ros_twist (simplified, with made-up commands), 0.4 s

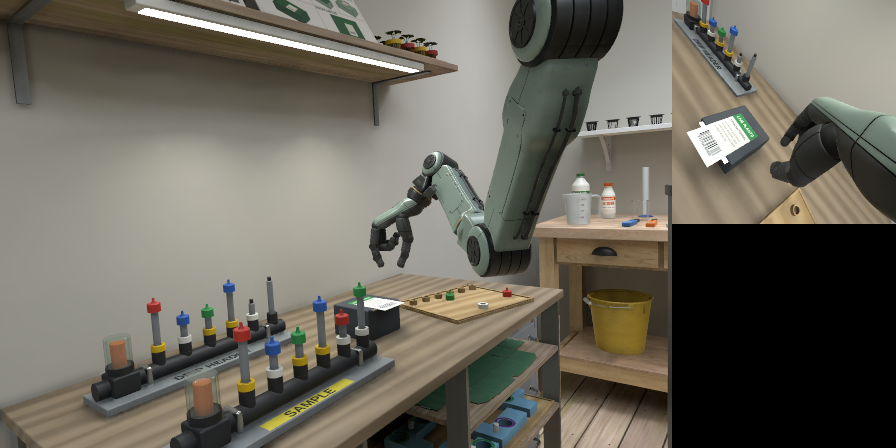R 474 -407 158, 3 5 -100, 100 8 3, 17, tips 19 31 149, 20 82 150, 8 52 90, -14 49 79. Base. Camera 102 762 378, 40 -91 -10, -92 -40 -6

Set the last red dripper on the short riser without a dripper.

twist: {linear: {x: -0.160, y: -0.168, z: -0.030}, angular: {x: -0.03, y: -0.01, z: -0.29}}
gripper: {position: 0.018}
thumb: {thumb_x: 0.000, thumb_y: 0.000, thumb_z: 0.000}
index: {index_x: 0.000, index_y: 0.000, index_z: 0.000}
middle: {middle_x: 0.000, middle_y: 0.000, middle_z: 0.000}
ring: {ring_x: 0.000, ring_y: 0.000, ring_z: 0.000}
cmd_vel: {linear: {x: 0.000, y: 0.000}, angular: {z: 0.000}}
